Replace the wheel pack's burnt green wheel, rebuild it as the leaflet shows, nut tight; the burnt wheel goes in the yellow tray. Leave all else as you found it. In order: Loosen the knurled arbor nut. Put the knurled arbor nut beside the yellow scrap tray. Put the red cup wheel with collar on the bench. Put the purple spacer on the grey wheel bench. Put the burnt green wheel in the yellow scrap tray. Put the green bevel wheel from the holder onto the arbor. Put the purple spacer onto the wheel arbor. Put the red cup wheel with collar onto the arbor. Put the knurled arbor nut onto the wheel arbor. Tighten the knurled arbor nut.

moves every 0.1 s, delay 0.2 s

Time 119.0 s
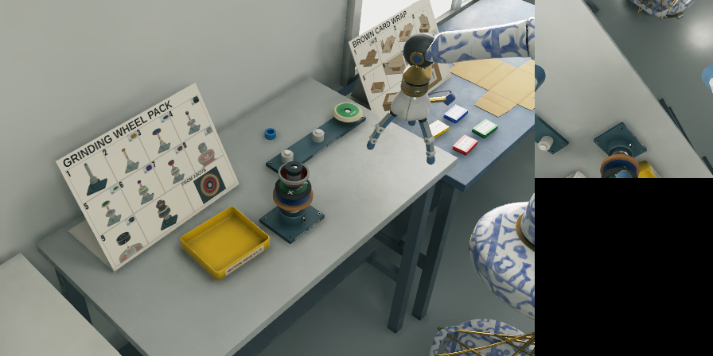C543 R583764561500600500462500407142t500418647i571541647m429541647e655681530

hold
B503502500
B510507500
B519514500
B528520500
B534524500
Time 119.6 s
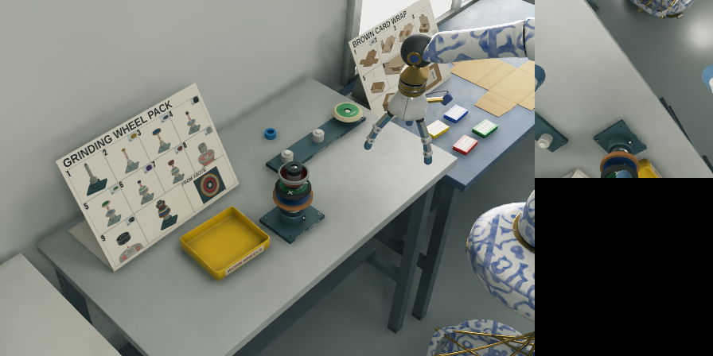C543 R580764561500600500462500407142t500418647i571541647m429541647e653681530

B538527500
B540529500
B539528500
B535525500
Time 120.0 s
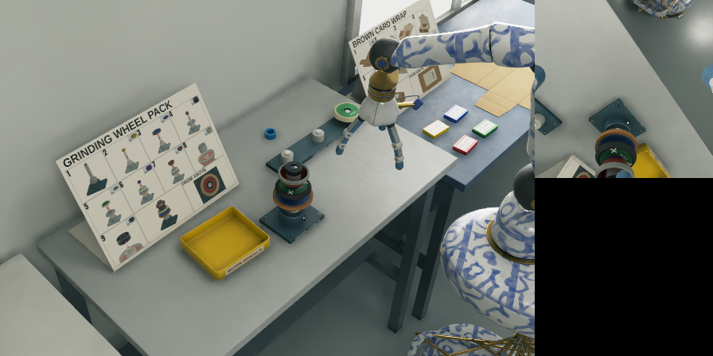C543 R562764556500600500462500407142t500418647i571541647m429541647e636681526

B529521500
B521515500
B511508500
hold
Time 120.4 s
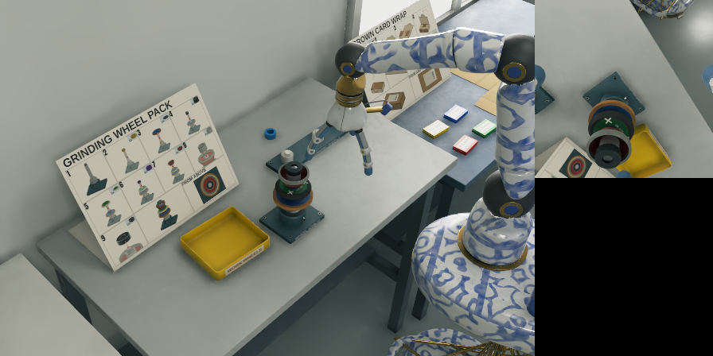C543 R545764552500600500462500407142t500418647i571541647m429541647e618681521

hold
hold
R498500500500501500500
R494499501500506500500t500506500i495497500m505497500
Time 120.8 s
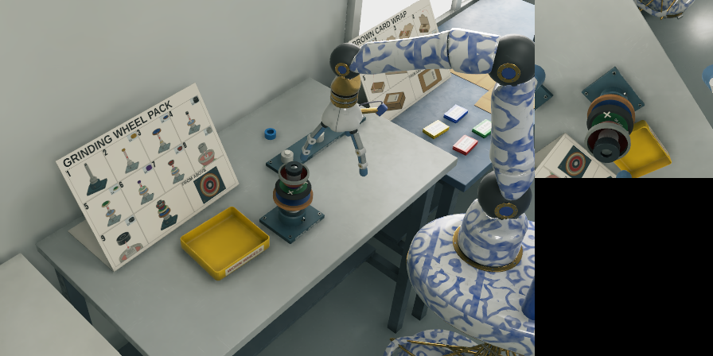C543 R543764552500600500462500407142t500418647i571541647m429541647e615681520

R489498502500513500500t500512500i490494500m510494500
R483498502500519500500t500511500i490494500m510494500
R480498502500523500500t500509499i491495499m509495499
R478497503500524501500t500506500i491495500m509495500
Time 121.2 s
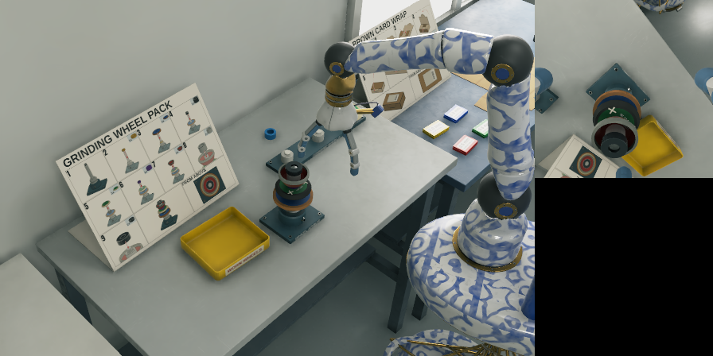C543 R539764552500600500450500413130t500427647i563536647m437536647e613682521

R477497503500525501500t500505500i490495500m510495500
R477497503500525500500t500506500i490494500m510494500
R477497503500524500500t500507500i490494500m510494500
R477498503500524501500t500508500i490494500m510494500
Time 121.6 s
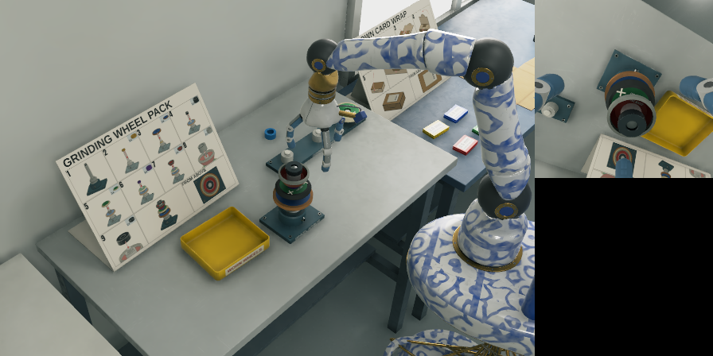C543 R530763553500600500422500437108t500435647i552530647m448530647e604684522

R478498503500525501500t500508500i490494500m510494500
R480499503500525501500t500508500i490494500m510494500
R483501502500524500500t500508500i490494500m510494500
R488504501500524500500t500509500i489494500m511494500
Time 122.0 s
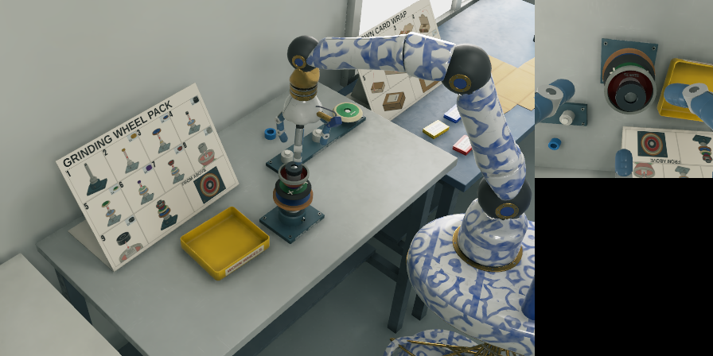C543 R520762555500600500405500470083t500445647i540523647m460523647e595688523

R491507501500524501500t500510500i495497500m505497500
R495510501500521501500t500512500i495497500m505497500
R498510501500516500500t500512500
R499507500500509500500t500503499i493496498m507496498
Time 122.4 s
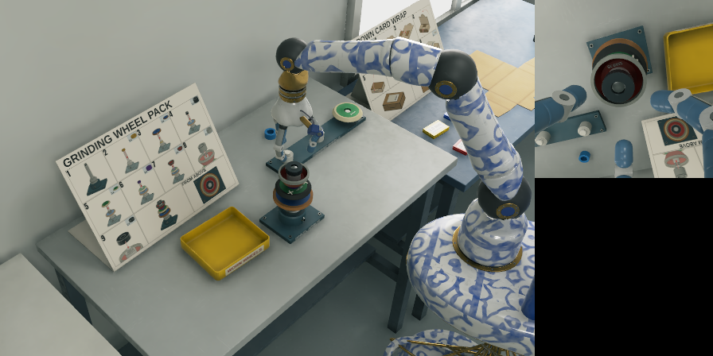C543 R515764555500600500400500506060t500456647i531518647m469518647e589691523

Rt500512496i482490493m518490493
Rt500501500i499500500m501500500
Rt500510499i493496498m507496498
R501501500t500498502i510506503m490506503
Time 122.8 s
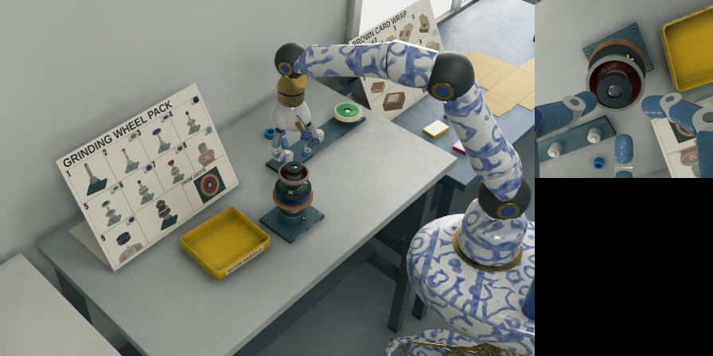C543 R515766555500600500402500517035t500468645i519511643m481511643e588691522

R505508499500505500500
R508515498500510500500
R507520498500512500500
R504521499500513500500t500503500i498499500m502499500
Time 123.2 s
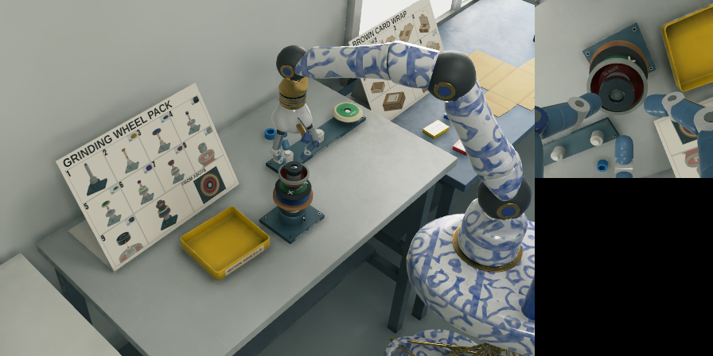C543 R516769555500600500402500522046t500468646i526515646m474515646e588691522

R501518500500513500500t500505500i497498500m503498500
R500514500500511500500t500505500
R501508500500507500500t500505500i497498500m503498500
Rt500499500i497498500m503498500
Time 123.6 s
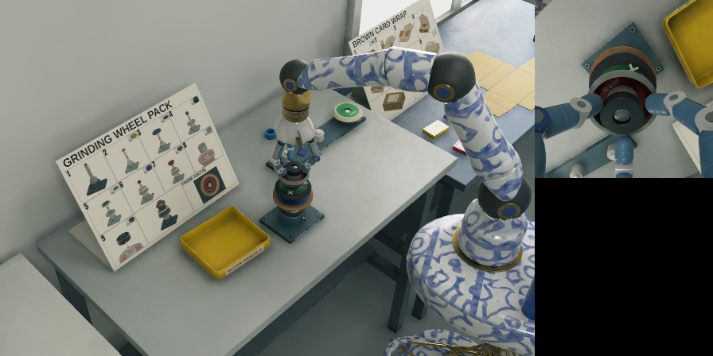C543 R517777555500600500408500540043t500471647i526515646m474515646e588691521

R500500500t500499500i497498501m503498501
Ri497498501m503498501
Ri496498500m499500500
Rt500501499i498499499m502499499
Rt500510497i488493495m512493495
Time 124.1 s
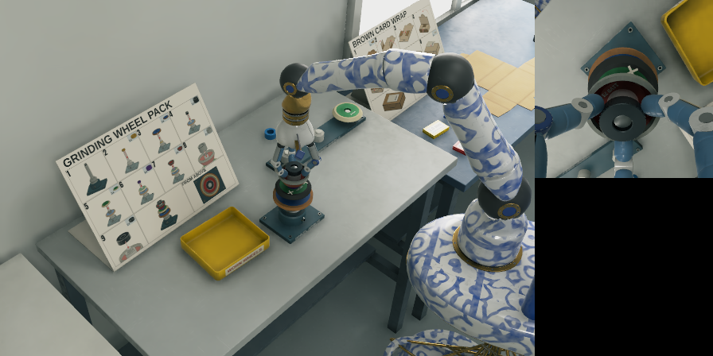C543 R517779555500600500410500544038t500471647i523513647m477513647e587691521

Rt500516494i480489490m521488490
Rt500516494i480488489m521488489
Ri480488489
Rt500516494i479488489m521488489
hold
Rt500517493i478488488m522488488
Rm522487488
R500499500500497500500i477487487m523487487
R500499500500490500500t500518492
R500499500500485500500i476486486m524487486
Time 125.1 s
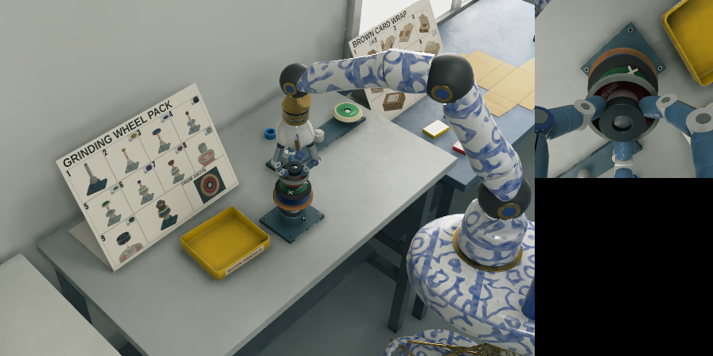C543 R517779555500600500410500543034t500474646i521512646m479512646e587691521

R500499501500484501500t500521490i475484484m528486484
R501499501500484501500i476482484m530487483
R501499501501484500500i477481484m531489483
R500499501501483500500i479479484m532491483
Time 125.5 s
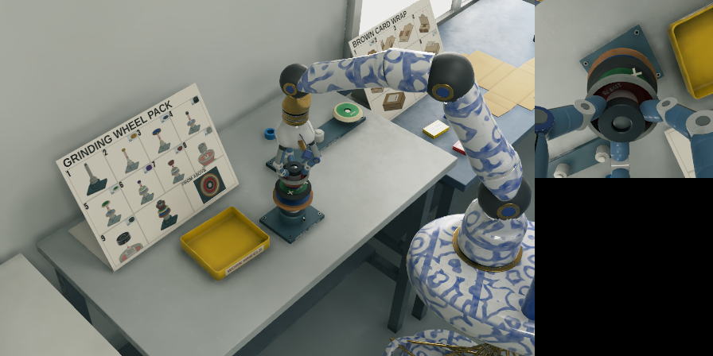C543 R517779554500600500403500524034t500474646i518515646m476509646e588691522

R500499501500483500500
R500499501500483500500i480476484m532494484
R500499501500483500500i480474484m533495484
R500499500500483500500
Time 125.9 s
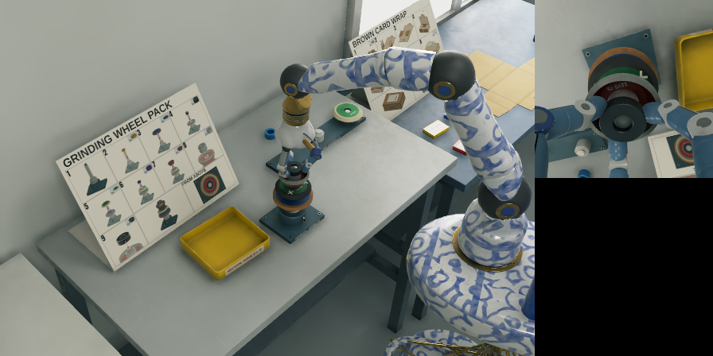C543 R517779555500600500400500501033t500474646i517517646m476507646e588691523

R500499500500483500500i480474483m533496483
R500499500500481500500
R500499499500477500500m530494484
R501499498500469500500i474478482m526492485e501499500
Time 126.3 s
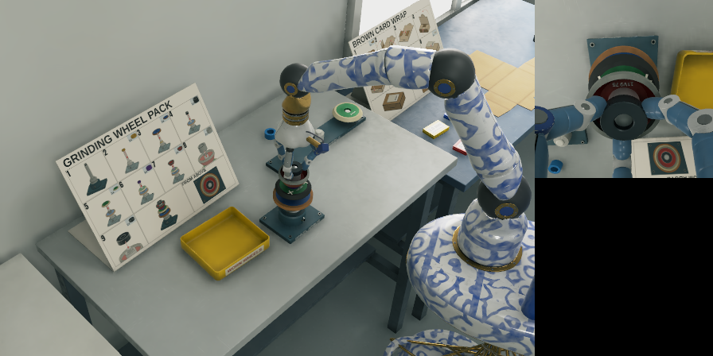C543 R517779555500600500403500476033t500474646i522513647m481511646e588691524

R501499498500459500500
R501499498500452500500i472480483m524489486
R502499498500450500500
R502499499501451500500
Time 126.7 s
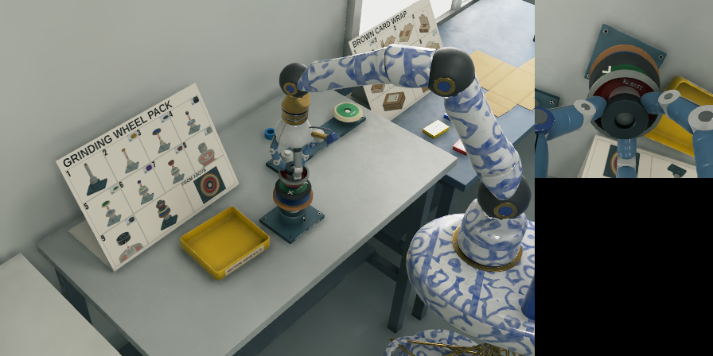C543 R517779555500600500428500431033t500475646i525511647m483513646e589691525

R502499499501450500500i471481483
R502499500500450500500
R502499500500450500500
R502499501500451500500
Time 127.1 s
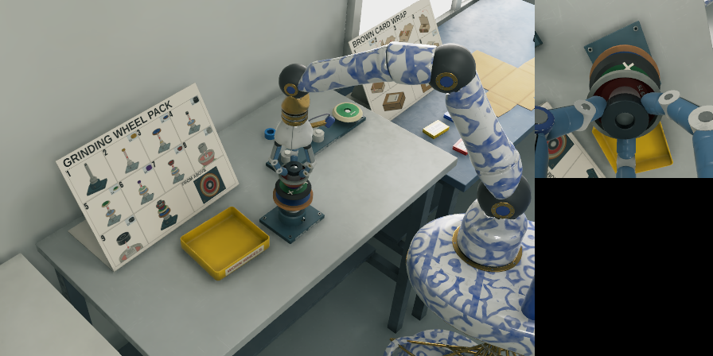C543 R517779554500600500494500400033t500475646i524512647m483513646e590691528

R502499501500450500500
R502499502500457501500
R501499502500469501500
R501499502500482500500
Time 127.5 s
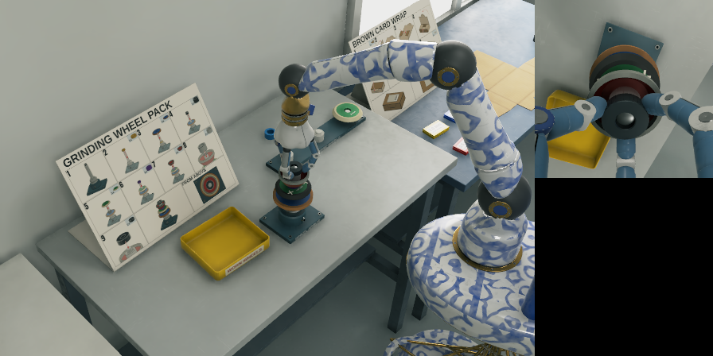C543 R517779554501600500562499422033t500475645i524513647m482513646e591691531

R501499502500492500500
hold
hold
R500500501500500500500t501520491i471481482m524489486
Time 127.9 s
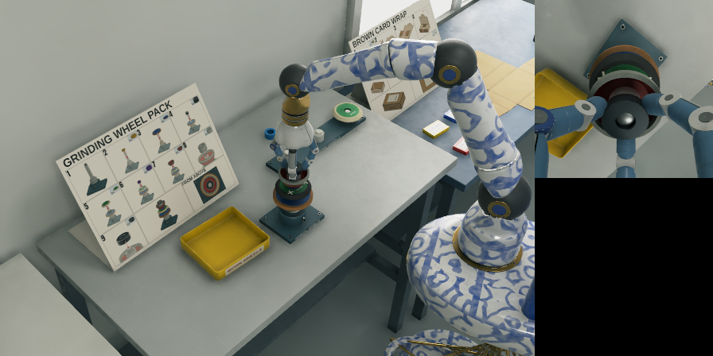C543 R517779554501600500579499438033t500475645i524513647m482513646e591691532

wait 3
R500500500500500500500
hold
Rt501520491m523489487
hold
Rt501519492i472482483m521489488
Rt501509497i485491494m511495495
Rt500499500i500500501m501500500
Ri501500500m499501500
Rt500499500i501500500m499501500
Rt500498499i501500499m499501499
Rt500497500i502501500m498502500
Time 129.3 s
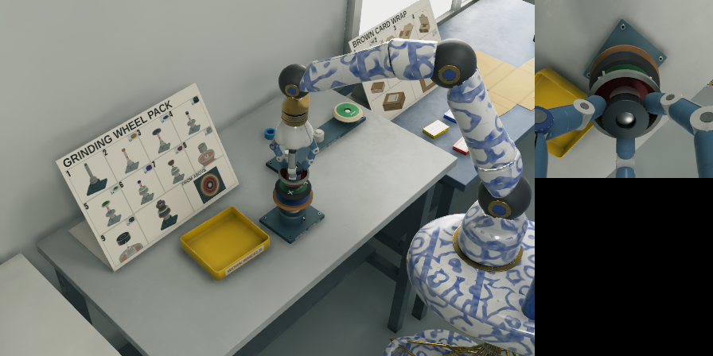C543 R517779554501600500579499439037t500473646i526514648m481513646e591691532

Rt500497500i502501500m497502500
Rt500499500i502501500m498501500
Rt500499500m495502500
Ri500501499m495501500
R500499501500505501500t500499501
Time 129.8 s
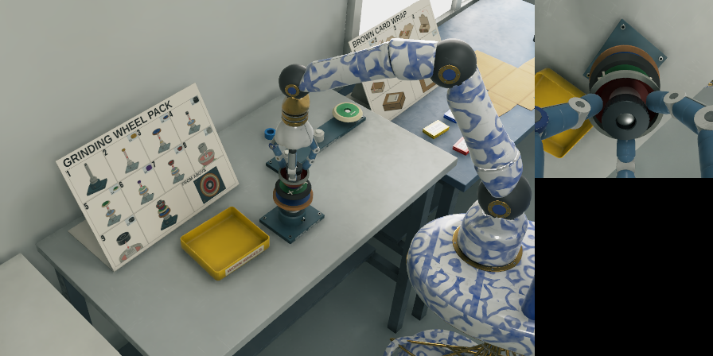C543 R517779554501600500579499439043t500470646i528515647m478515646e591691532

R500499502500512501500t500499501
R501499502500525500500
R500499501500542500500
R500499500500553500500
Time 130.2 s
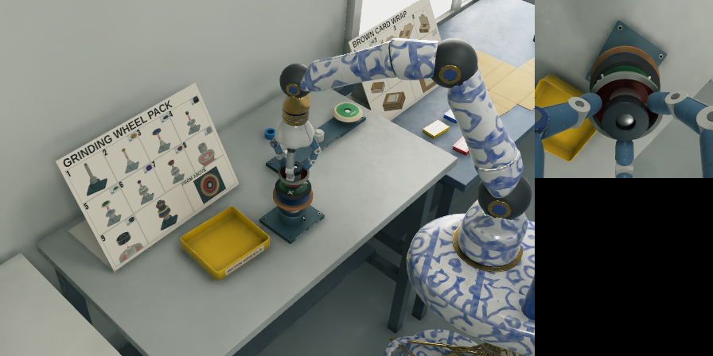C543 R517779554500600500570500429047t500469646i528516646m473516646e591691532

R500499500500556500500
R500499500500556500500
R500499500500555500500
R500499500500555500500
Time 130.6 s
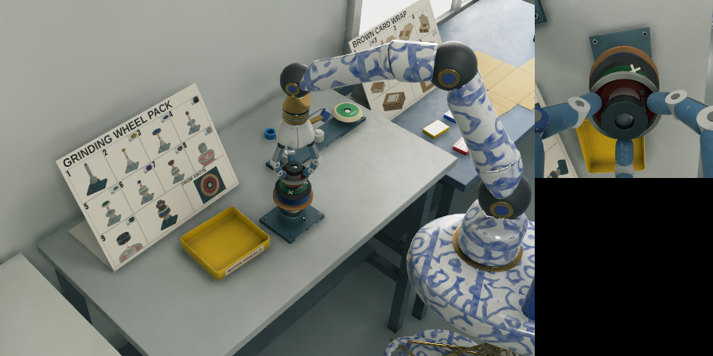C543 R517778555500600500500500400047t500469647i528516646m473516646e591691530

R501499500500556500500
R501499500500556500500
R500499500500555500500
R500500500499556500500
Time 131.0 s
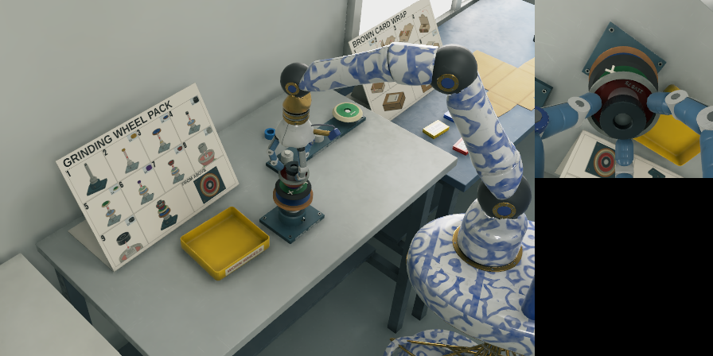C543 R518778554500600500426500433047t500469647i528516646m473516646e590690527

R500500501499556500500
R500500501500556500500e495501489
R500500500500555500500
R500500499500555500500
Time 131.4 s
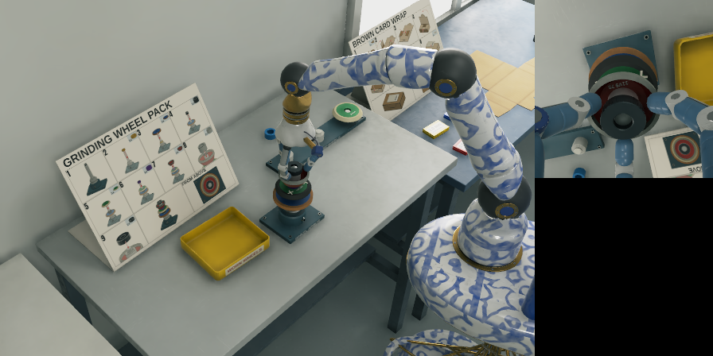C543 R517778555500600500400500510047t500469647i528516646m473516646e589691524

R501500500500555500500
R500500500500556500500
R500500500500556500500
R500499500500555500500
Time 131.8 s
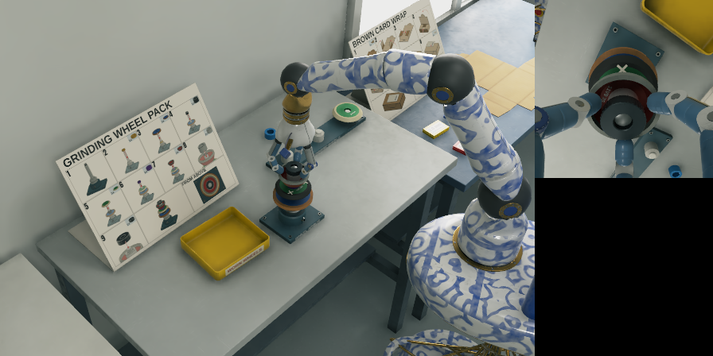C543 R518778554500600500441500580047t500469647i528516646m473516646e587691519

R501500500500556500500
R500500500500556500500
R500500500500555500500
R500500500500555500500e494505487
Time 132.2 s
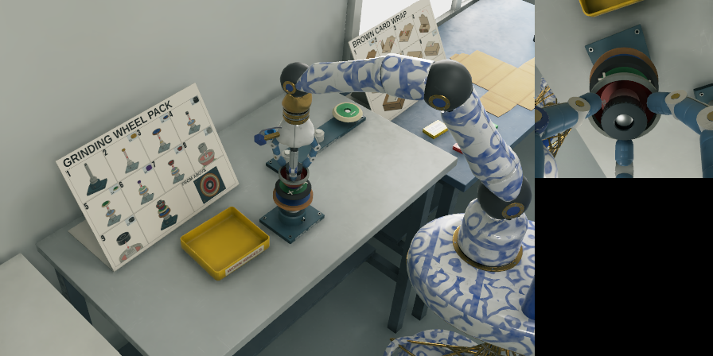C543 R518778554500600500520500598047t500469647i528516646m473516646e585692516

R500500500500556500500
R500500500500556500500
R500500501500556500500
R500500500500549500500t500505500i496498500m503498500
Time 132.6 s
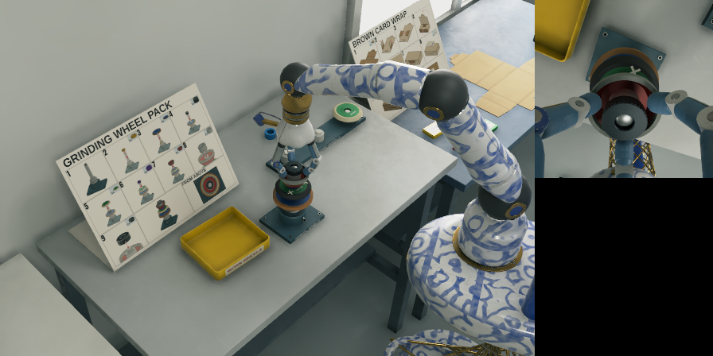C543 R517778554500600500586500550047t500469647i528516646m473516646e583694511

R500500499500540500500
R501500500500526500500t500505500m503498500
R500499501500511500500t500505500i496498500m503498500
Rt500501500i496498500m503498500
